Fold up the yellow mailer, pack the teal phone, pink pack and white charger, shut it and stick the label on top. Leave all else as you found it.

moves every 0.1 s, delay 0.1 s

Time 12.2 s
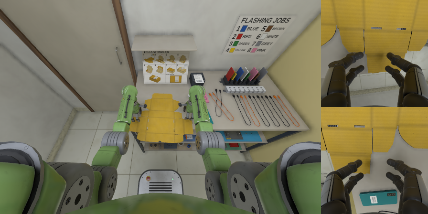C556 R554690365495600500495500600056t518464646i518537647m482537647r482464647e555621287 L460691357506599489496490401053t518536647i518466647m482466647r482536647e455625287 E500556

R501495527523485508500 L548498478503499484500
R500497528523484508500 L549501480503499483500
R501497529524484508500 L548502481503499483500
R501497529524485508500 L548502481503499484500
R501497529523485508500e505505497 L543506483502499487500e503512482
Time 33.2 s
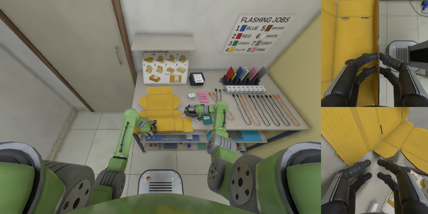C556 R554693374428563529441423524014t518485646i518515646m482514646r482485646e570629287 L490690329544590504502503400000t518513645i518501642m482499643r482511642e455634250 E500556

Rm500501500
hold
hold
hold
hold
hold
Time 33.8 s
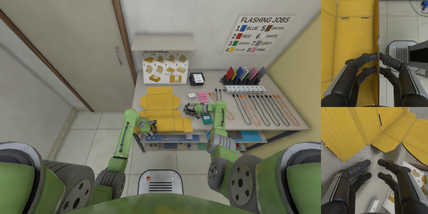C556 R553694376430564532441423526015t518484646i518515646m482515646r482485646e570629288 L490690329544590504502503400000t518513645i518501642m482499643r482511642e455634250 E500556

R499500499 Li500531476m500534473
R499500499
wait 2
R482499500500499500500e500499501 Le500505500
R467500499
R472500485500499499500 L499500498
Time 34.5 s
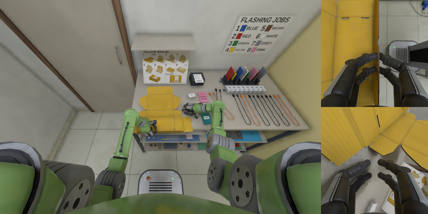C556 R548694376430564531441423525015t518484646i518515646m482515646r482485646e568629288 L490690329544590504502503400000t518513645i518501642m482499643r482511642e455635250 E500556

R484499469
R489499460
R488500459
R480501465
R471501473
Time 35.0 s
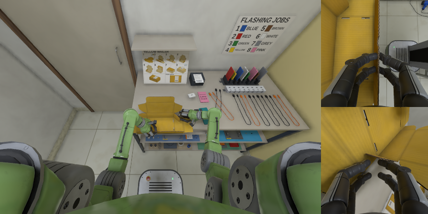C556 R540694360431565531440424525015t518484646i518515646m482515646r482485646e561635271 L490690329544590504502503400000t518513645i518501642m482499643r482511642e455635250 E500556

R464501486
R461500498
R463500506i500501501
R469500509 Lt500471481i500531477m500534474r500467478
R481499507m500502501
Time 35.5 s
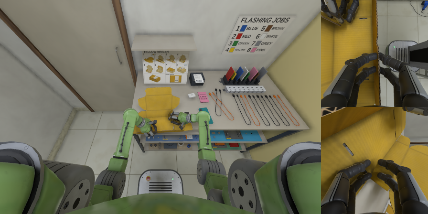C556 R522694357431565531440424525015t518484646i518516647m482514646r482485646e556636263 L490690329544590504502503400000t518512645i518500643m482499643r482512642e455635250 E500556

L500499499
hold
Ri500500499m500502501
Rm500502501
hold
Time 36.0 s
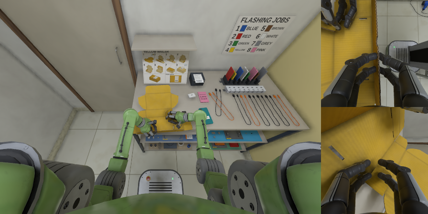C556 R519694358430565531440424525015t518484646i518516647m482515646r482485646e555636264 L490690329544590504503503400000t518512644i518500643m482499643r482512642e455635250 E500556

Rm500502501
R501499499 L500500499
hold
Rm500502500
R500500500
